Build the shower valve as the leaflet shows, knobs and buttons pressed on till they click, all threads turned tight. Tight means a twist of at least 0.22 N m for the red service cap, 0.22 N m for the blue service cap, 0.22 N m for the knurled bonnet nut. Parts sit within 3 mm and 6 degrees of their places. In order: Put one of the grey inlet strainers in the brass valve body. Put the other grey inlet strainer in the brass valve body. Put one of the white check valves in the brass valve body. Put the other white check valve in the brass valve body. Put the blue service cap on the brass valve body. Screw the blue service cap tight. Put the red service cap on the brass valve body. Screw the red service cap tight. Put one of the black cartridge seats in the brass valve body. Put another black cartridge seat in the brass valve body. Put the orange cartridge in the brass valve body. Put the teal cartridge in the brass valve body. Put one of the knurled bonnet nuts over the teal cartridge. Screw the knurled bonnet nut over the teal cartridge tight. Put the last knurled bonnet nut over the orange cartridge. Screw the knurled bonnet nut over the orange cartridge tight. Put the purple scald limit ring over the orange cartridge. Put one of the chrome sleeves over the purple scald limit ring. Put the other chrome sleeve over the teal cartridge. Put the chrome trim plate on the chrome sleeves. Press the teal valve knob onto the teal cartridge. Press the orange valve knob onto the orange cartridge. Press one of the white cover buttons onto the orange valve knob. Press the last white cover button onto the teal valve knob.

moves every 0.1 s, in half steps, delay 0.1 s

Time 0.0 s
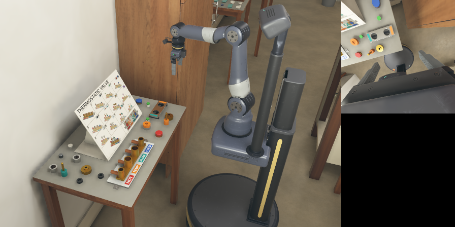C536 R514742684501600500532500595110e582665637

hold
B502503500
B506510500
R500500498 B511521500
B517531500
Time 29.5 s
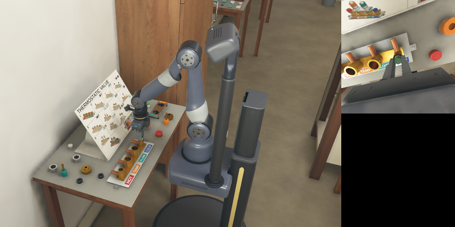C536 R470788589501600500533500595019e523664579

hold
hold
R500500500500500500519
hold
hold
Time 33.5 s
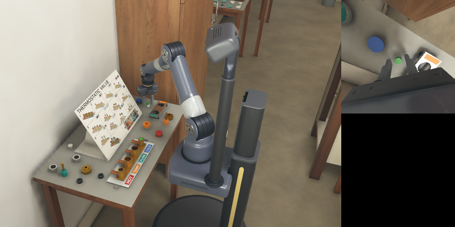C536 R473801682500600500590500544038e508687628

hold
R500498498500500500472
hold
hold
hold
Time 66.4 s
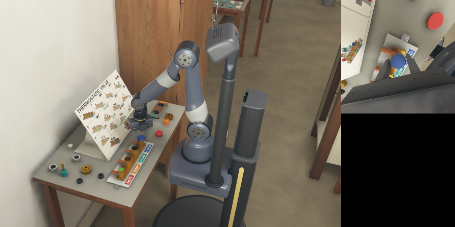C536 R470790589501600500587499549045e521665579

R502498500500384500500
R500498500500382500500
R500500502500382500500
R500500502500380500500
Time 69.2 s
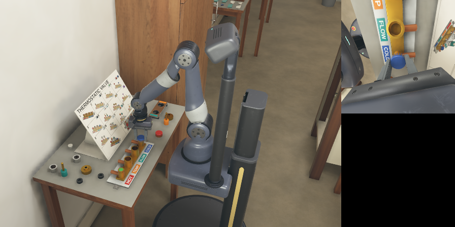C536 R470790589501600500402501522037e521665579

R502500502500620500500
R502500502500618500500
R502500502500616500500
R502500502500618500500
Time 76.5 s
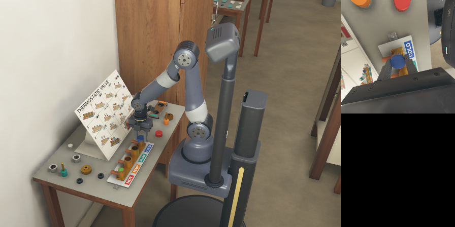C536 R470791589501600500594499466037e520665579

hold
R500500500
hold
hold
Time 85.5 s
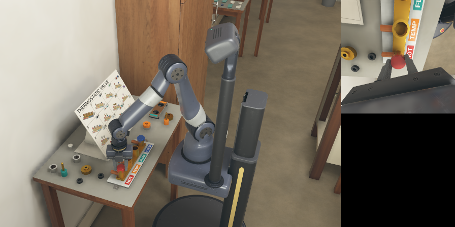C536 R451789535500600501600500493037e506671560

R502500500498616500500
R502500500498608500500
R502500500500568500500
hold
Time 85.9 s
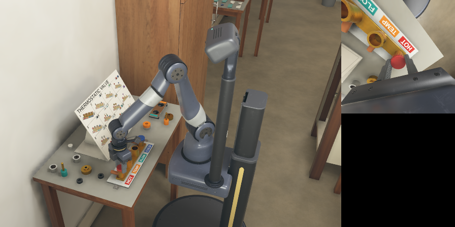C536 R452789535501600500568500427037e506671560

hold
hold
R502500500500450500510
R502500500500400500507
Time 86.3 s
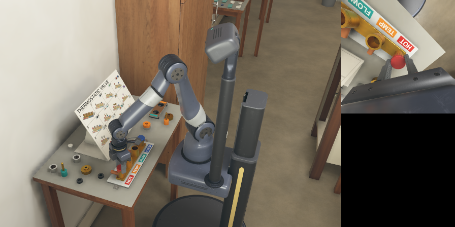C536 R452789535501600501564500423038e506671560

R500500500500384500500
R500498502500384500500
R500498502500382500500
R502500502500380498500
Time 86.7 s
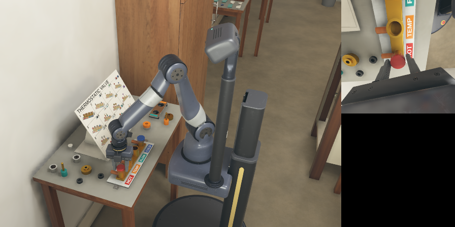C536 R452789535500600501599500489044e506671560

R502500502500382498500
R500498502500382500500
R500498502498382500500
R502498502498382500500
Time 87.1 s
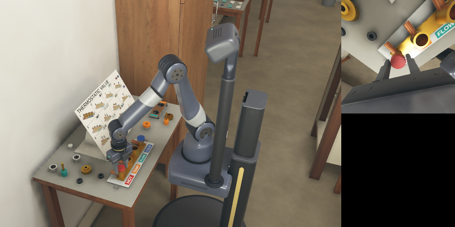C536 R452789535501600501571499571044e506671560

R502500502500380500500
R500500502500380500500
R500498502500382500500
R502498502500382500500
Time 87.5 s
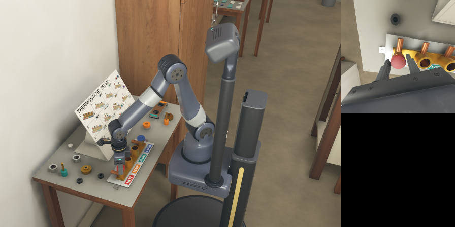C536 R451789535501600500478500598044e506671560

R502498502500380500500
R500500502500382500500
R500500502500382500500
R502500500500380500500
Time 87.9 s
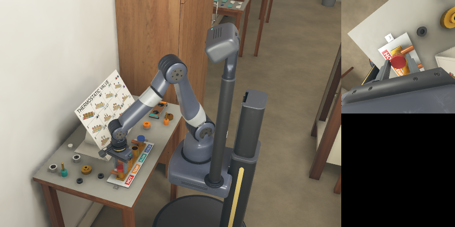C536 R452789535501600501410501543044e506671560

R502498500500382500500
R500498502498382500500
R500498502498382500500
R502500502500384500500
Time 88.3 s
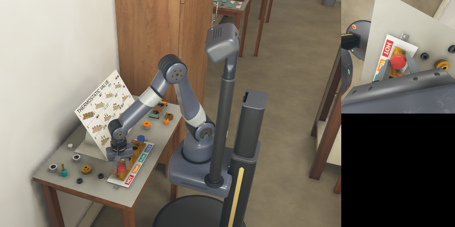C536 R451789535501600500410501456044e506671560

R502500502500382500500
R500498502500380500500
R500498502500380502500
R502498502498390500500
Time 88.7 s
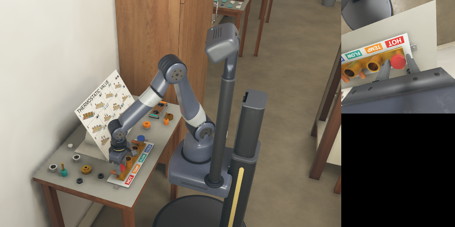C536 R451789535501600501479501402044e506671560

R502498502500432500500
R500500502500476500500
hold
hold
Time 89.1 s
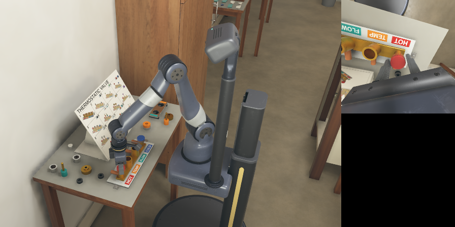C536 R452789535501600501520500402044e506671560

R502498502500550500484
R502498502500600500500
R502498502500616500500
R500500502500620500500
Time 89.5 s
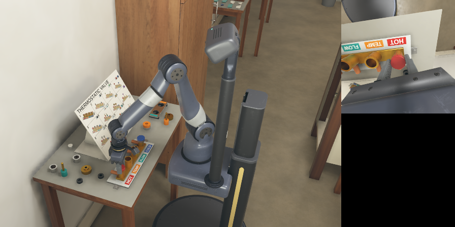C536 R452789535501600500473501404037e506671560

R500500502500620500500
R502500502500618500500
R502500502500618500500
R502500502500620500500
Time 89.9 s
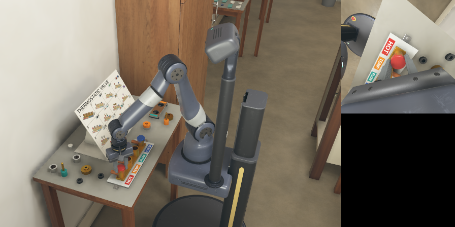C536 R451789535501600500407501462037e506671560

R502500502500618500500
R502500502502618500500
R502500502502618500500
R502500502500618500500
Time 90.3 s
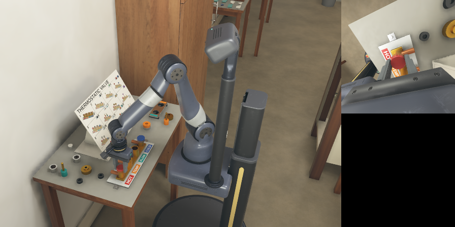C536 R451790535501600500412501548037e506671560

R502500502500620500500
R504500501500620500500
R504500501500620500500
R504500501500620500500
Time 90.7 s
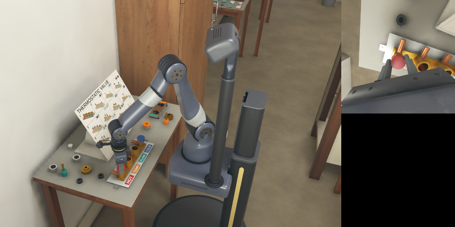C536 R451790535501600500484500599037e506671560

R504500501500616500500
R504500501500618500500
R504500499500620500500
R504500499500618500500
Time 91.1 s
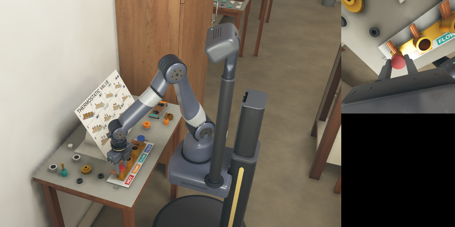C536 R451790535501600500567499574037e506671560

R504500499500618500500
R504500499500618500500
R502500500500618500500
R502500500500618500500
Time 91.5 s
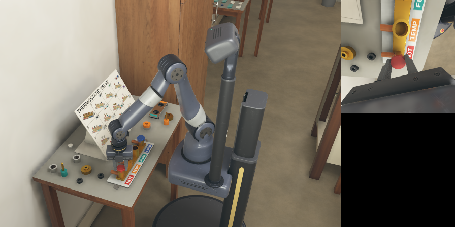C536 R451790535501600500600499494037e506671560

R502500500500620500500
R502500500500612500500
R502500500500570500500
hold
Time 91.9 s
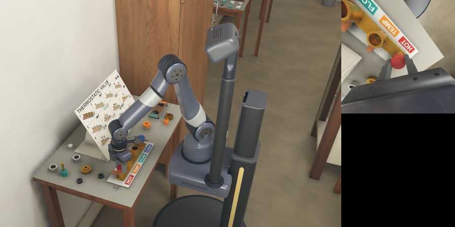C536 R452790535501600501563500422037e506671560

hold
hold
R502500500500450500510
R502500500500400500507
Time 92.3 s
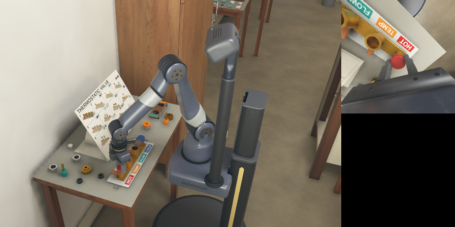C536 R452790535501600501559500420037e506671560

R500498500500382500500
R500498502500382500500
R500498502500382500500
R502498502500382498500
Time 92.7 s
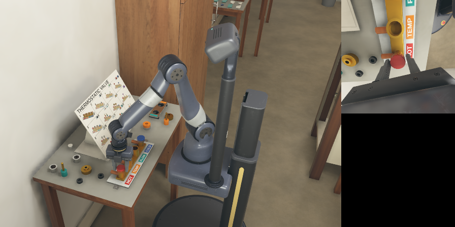C536 R452790535500600501600500499044e506671559

R502498502500380498500
R500500502500380500500
R500500502498380500500
R502500502500382500500
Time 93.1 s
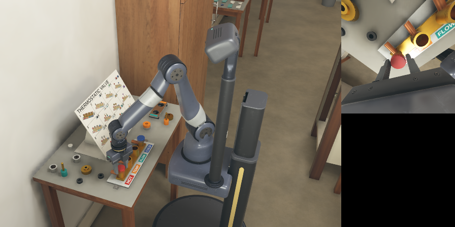C536 R451790535501600501571499571044e506671559

R502498502500382500500
R502498500500384500500
R500498502500382500500
R500500502500382500500
